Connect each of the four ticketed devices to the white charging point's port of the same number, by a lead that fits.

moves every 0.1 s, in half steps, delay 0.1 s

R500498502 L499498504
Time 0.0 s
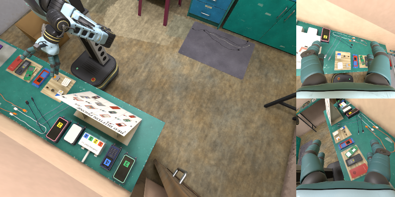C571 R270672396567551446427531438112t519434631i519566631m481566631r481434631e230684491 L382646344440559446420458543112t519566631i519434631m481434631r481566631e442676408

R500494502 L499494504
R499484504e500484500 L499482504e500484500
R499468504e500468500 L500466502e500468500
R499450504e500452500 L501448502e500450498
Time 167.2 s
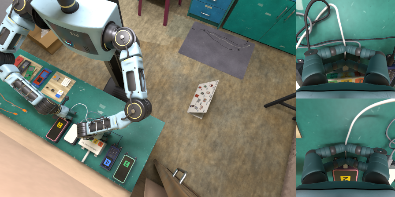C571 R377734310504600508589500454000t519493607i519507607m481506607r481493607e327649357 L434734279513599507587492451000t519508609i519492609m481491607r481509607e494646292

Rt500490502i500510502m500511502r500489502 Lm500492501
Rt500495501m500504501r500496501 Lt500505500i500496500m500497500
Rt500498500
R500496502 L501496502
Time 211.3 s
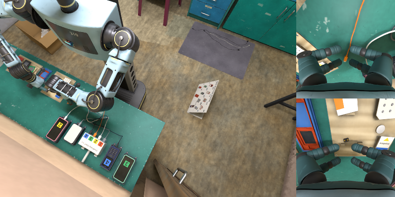C571 R332731353500600500588500453023t519480609i519519609m481520609r481481609e305632410 L383729334500600500546500411015t519516609i519484609m481484609r481516609e451655304

L490534483500528500500
L485550476500538502500
L487558478500534502500
L492558484500524502500
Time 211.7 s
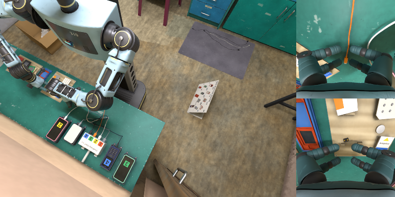C571 R332731353500600500588500453023t519480609i519519609m481520609r481481609e305632410 L381735331500600500531500405015t519516609i519484609m481484609r481516609e450656305

L498544493
L500528498500506502500
L502514500
hold
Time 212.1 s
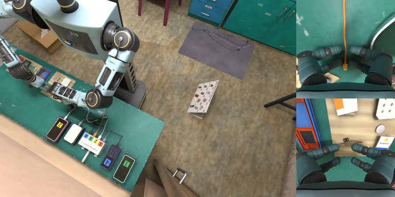C571 R332731353500600500588500453023t519480609i519519609m481520609r481481609e305632410 L380741330500600500524500403015t519515608i519484608m481484608r481516608e449659307

Lt500501501
hold
Li500499502r500501502
Lt500501502m500499502
Lt500496501i500504501m500504501r500496501
hold
Lt500496501i500504501m500504501r500496501
Lt500496501i500504501m500504501r500496501
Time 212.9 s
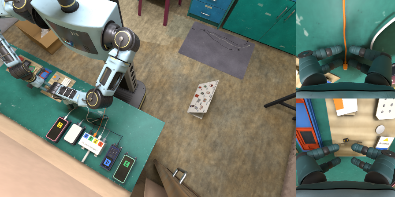C571 R332731353500600500588500453023t519480609i519519609m481520609r481481609e305632410 L380741330499600500523500403010t519513608i519487608m481487608r481513608e449659308

Lt500496501i500504501m500504501r500496501
Lt500496501i500504501m500504501r500496501
Lt500496501i500504501m500504501r500496501
Lt500496501i500504501m500504501r500496501
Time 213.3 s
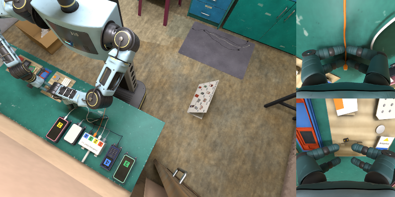C571 R332731353500600500588500453023t519480609i519519609m481520609r481481609e305632410 L380741330499600500523500403000t519507608i519492608m481492608r481509608e449659308

Lt500496501i500504501m500499501r500501501
Lt500496501
L504508499t500500501i500503500
Lt500498498i500504497m500505497r500495497
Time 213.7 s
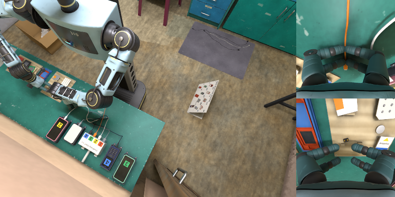C571 R332731353500600500588500453023t519480609i519519609m481520609r481481609e305632410 L380741330500600500523500403000t519505609i519493609m481492609r481508609e448659308

L504506501
L504500499
L504496499
L504494499
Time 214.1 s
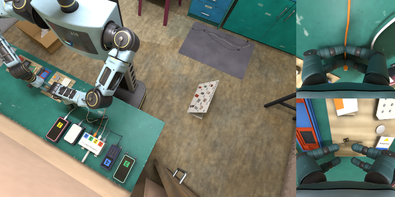C571 R332731353500600500588500453023t519480609i519519609m481520609r481481609e305632410 L380741330500600500523500403000t519505608i519493608m481493608r481507608e449659308

L504492501
L503490503
L503488503t500497498i500505497
L502486500m500504498r500496498
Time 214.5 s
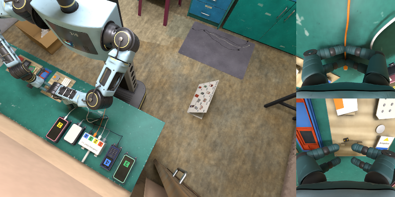C571 R332731353500600500588500453023t519480609i519519609m481520609r481481609e305632410 L380740330500600500524500403000t519505609i519493608m481494608r481506608e449658307

L502480500t500496498i500506497m500505497r500495497
L502472500t500496497i500506496
L502468500i500507495m500506496r500494496
L502472500t500495496i500508494m500507495r500493495
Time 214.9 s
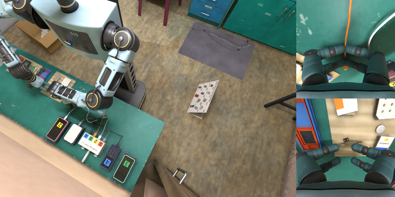C571 R332731353500600500588500453023t519480609i519519609m481520609r481481609e305632410 L380737330499600500524500403000t519505609i519493609m481494608r481506608e449657306

L501480502
Li500509494m500508494r500492494
Lt500494496
hold
